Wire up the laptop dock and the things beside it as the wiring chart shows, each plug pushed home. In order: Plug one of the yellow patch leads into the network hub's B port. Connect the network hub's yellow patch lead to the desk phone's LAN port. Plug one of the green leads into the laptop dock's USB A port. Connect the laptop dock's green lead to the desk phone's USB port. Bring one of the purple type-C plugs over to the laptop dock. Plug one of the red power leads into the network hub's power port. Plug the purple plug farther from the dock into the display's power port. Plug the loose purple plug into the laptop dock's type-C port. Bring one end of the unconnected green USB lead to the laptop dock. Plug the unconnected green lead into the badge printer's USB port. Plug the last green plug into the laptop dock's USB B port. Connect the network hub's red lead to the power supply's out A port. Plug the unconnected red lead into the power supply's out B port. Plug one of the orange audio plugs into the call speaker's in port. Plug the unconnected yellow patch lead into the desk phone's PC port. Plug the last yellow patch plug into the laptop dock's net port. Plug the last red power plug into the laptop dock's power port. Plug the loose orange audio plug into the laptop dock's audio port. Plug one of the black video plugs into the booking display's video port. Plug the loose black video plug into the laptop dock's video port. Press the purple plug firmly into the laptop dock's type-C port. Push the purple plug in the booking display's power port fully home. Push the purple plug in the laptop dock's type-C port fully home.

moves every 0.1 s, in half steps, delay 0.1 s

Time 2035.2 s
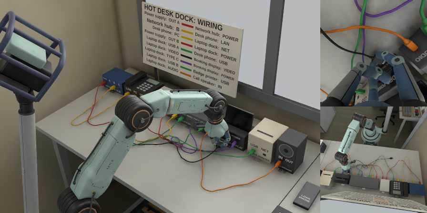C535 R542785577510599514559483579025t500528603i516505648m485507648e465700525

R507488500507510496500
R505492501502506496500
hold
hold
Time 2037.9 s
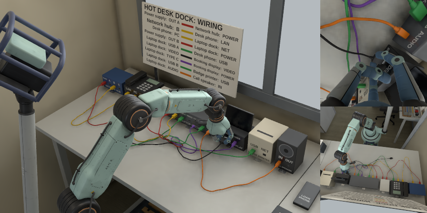C535 R545782579516597518566476571025t500528603i516505648m485507648e463699524

R502502503
hold
hold
hold
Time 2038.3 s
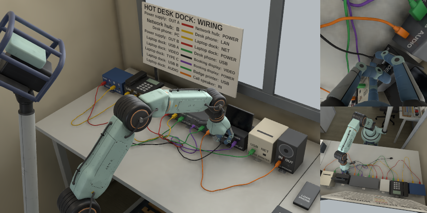C535 R545782579516597518566476571025t500528603i516504647m485507648e464699525

hold
hold
R503500501502496499500
R503500501502494499500
R504502500500492500500
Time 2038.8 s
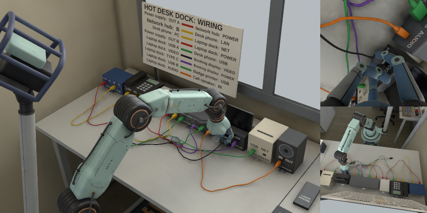C535 R546782579516597519565475572024t500528603i516504647m485507648e464699524

R504502500500492500500
R501502502502500499500
R498502504502510499500
R497500506500512500500
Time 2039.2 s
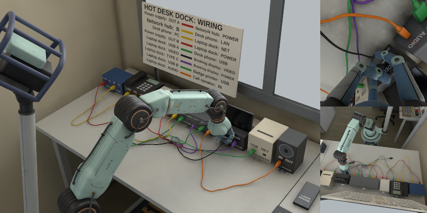C535 R546782579516597520562475574025t500528603i516504647m485507648e464699524

R497500506500512500500
R497502506502514499500
R497502506502512499500
R500500504500502500500
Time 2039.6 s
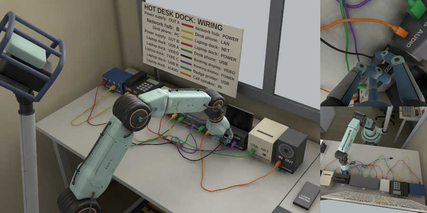C535 R545782580518597519569474567024t500528603i516504647m485507648e463698524

R503500501500494500500
R504500500502490499500
R504500500501488497500
R506500499501488497500
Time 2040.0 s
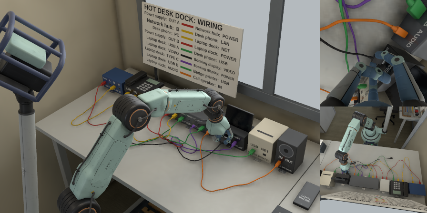C535 R545782580518596519568474569024t500528603i515504647m485507648e463698524

R505500501500490500500
R502502503500500500500
R499502505502508499500
R497500506502512499500
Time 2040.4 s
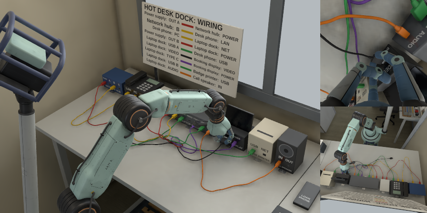C535 R546782579517596520564473572024t500528603i516503647m485507648e463698524

R499500505500512500500
R497500506500512500500
R497500506500510500500
R500500504500502500500
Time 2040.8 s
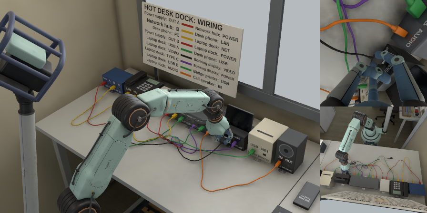C535 R545782580520596519570473566024t500528603i515503647m485506648e462698524

R504502500500492500500
R506502499500488500500
R504500500500490500500
hold
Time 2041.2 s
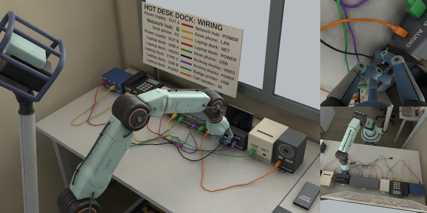C535 R545782580519596519568473568024t500528603i515503647m485506648e463698524

R500500504502502499500
hold
hold
hold
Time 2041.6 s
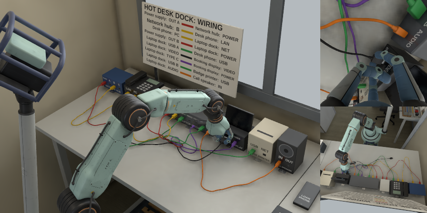C535 R545782580519596520568472568024t500528603i515503647m485506648e462698524

R503502501500496500500
R504502500500492500500
R504500500500490500500
R504500500500492500500
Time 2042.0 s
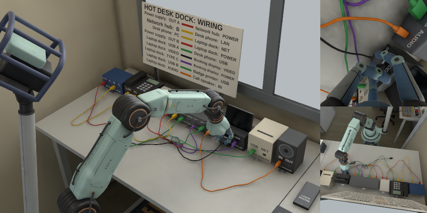C535 R546782580519596520566472570024t500528603i515503647m485506648e463698524

R502502503500500500500
R499502505500508500500
R499500505500512500500
R499500505500512500500
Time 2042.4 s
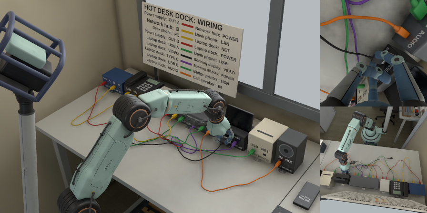C535 R546783580518596520565473571024t500528603i515503647m485506648e463698524

R498500508500512500500
R498500508500510500500
R500500504502502499500
R503502501502492499500
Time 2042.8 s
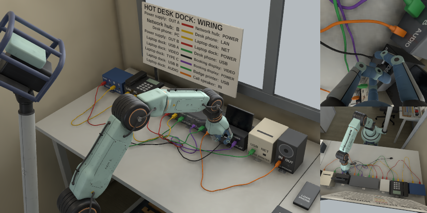C535 R545782580520596518571473565024t500528603i515502647m484506648e462698525

R506502499500488500500
R506500499500488500500
R506500499501488502500
R505502501500488500500
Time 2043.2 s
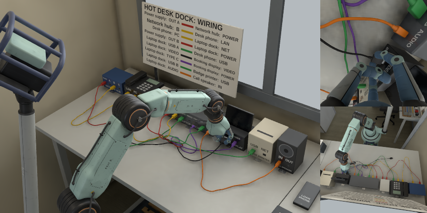C535 R546782580519596520567472569024t500528603i515502647m485506648e463698524

R504502502500498500500
R500500504500508500500
R499500505500510500500
R497500506500512500500
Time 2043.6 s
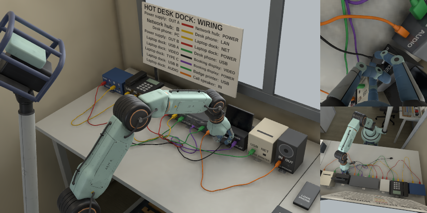C535 R546783580518596520566473570024t500528603i515502647m485506648e463699524

R498500508502512499500
R498500508502510499500
R500500504500502500500
R503502501500492500500
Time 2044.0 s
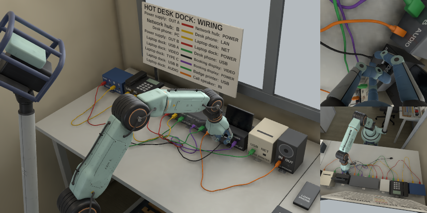C535 R545782580520596519571472565024t500528603i515502647m485506648e462698525

R506502499500488500500
R504500500500490500500
hold
R502500503500502500500
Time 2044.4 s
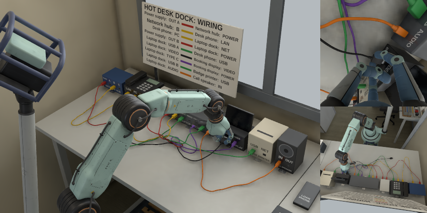C535 R546783580519596520567473569024t500528603i515502647m485506648e463698524

hold
hold
hold
hold
R504502502500494500500
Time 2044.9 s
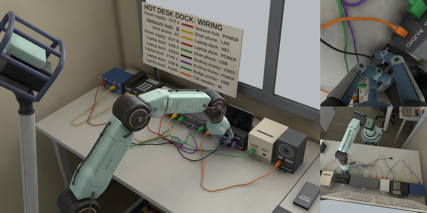C535 R546782580519596520568473568024t500528603i515502647m485506648e463698524

R505502501500490500500
R507500500502488499500
R504500500502490499500
R502500503500500500500
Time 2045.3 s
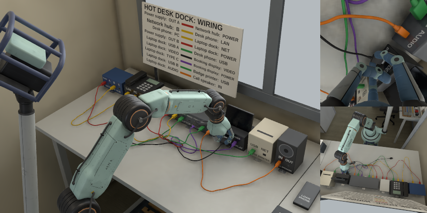C535 R546783580518596521563473572024t500528603i515502647m485506648e463699524

R500500507500512500500
R498500508500516500500
R496500509500516500500
R496500509502518499500
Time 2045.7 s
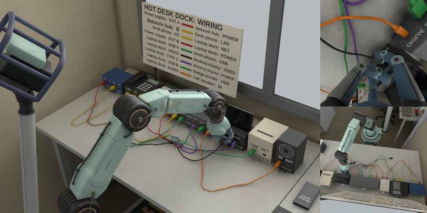C535 R546782580519596520567473569024t500528603i515502647m485506648e463698524

R496500509502516499500
R500500504500504500500
R505502501500490500500
R507502500500484500500
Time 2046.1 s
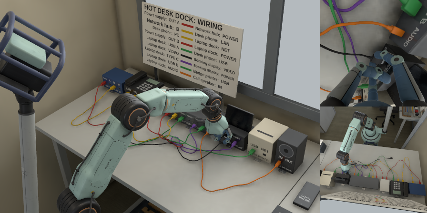C535 R545782581521596518573473562024t500528603i515502647m484505648e462698525

R508500498500484500500
R508500498500484500500
R507502500500486500500
R504502502500498500500
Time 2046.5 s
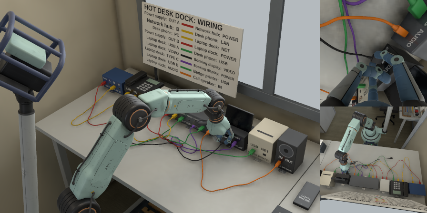C535 R546782580518596520565473571024t500528603i515502647m485505648e463699524

R500500507502510499500
R496500509502516499500
R496500509500516500500
R496500509500516500500
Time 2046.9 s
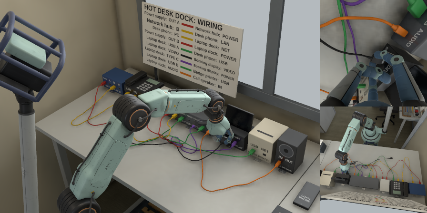C535 R546782580519596520568472567024t500528603i515501647m484505648e463698524

R498500508500514500500
R500500504500502500500
R505502501500490500500
R506502499500486500500
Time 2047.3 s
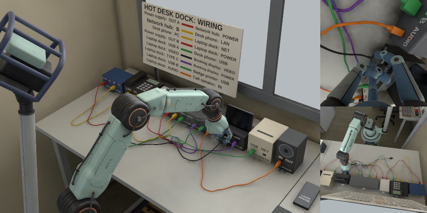C535 R545782581521596518574473562024t500528603i515501646m484505648e462698525

R506502499502486499500
R504500502502494499500
R502500503500502500500
hold
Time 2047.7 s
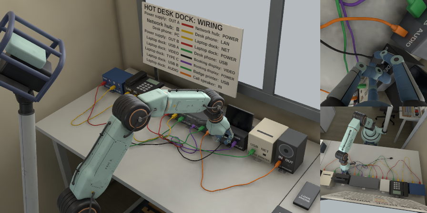C535 R546782580519596520568472567024t500528603i515501646m484505648e463698524

hold
hold
R502500503499498503500
R502500503498494504500
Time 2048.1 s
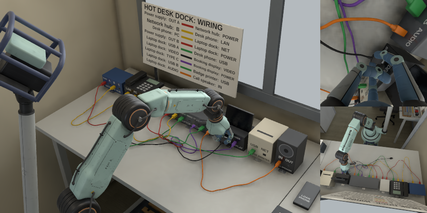C535 R546782580519596519569473567024t500528603i515501647m484505648e463698525

R504500502501492502500
R504502502504492500500
R504504502506496499500
R501504502508502498500
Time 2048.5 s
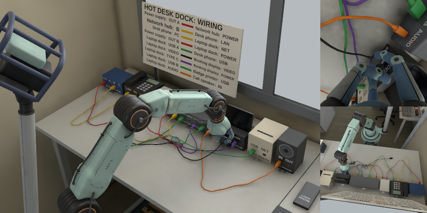C535 R546782580517596521566473570024t500528603i515501647m484505648e464699524

R500502504507506496500
R499502505505510497500
R499502505503510501500
R500500507500510504500
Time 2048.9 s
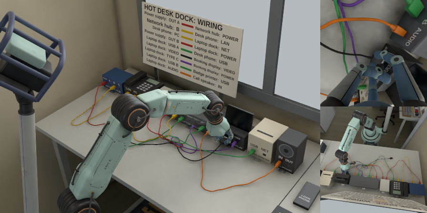C535 R546783580520595524569469565024t500528603i515501647m485505648e462697523

R501498506497508506500
R501498506493506508500
R503498505493502508500
R503498505495496507500
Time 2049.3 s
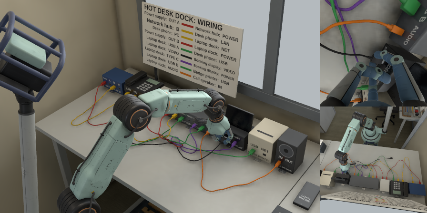C535 R545782581516597519574475562024t500528603i515501646m484505648e463699525

R505498504497492506500
R505500501499490505500
R505502501499488503500
R505502501502488499500
